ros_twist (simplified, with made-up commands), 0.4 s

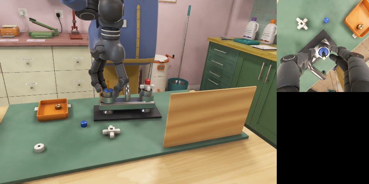R 702 -189 119, -3 -2 -100, -75 -66 4, 45, tips 0 -34 176, 15 33 178, -15 33 178. Base. Camera 1365 -271 410, -88 26 -41, 25 97 6

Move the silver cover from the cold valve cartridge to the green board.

twist: {linear: {x: 0.000, y: 0.000, z: -0.003}, angular: {x: 0.00, y: 0.00, z: 0.00}}
gripper: {position: 0.036}
thumb: {thumb_x: 0.000, thumb_y: 0.011, thumb_z: 0.000}
index: {index_x: 0.000, index_y: -0.010, index_z: 0.000}
middle: {middle_x: 0.000, middle_y: -0.014, middle_z: 0.000}
cmd_vel: {linear: {x: 0.000, y: 0.000}, angular: {z: 0.000}}
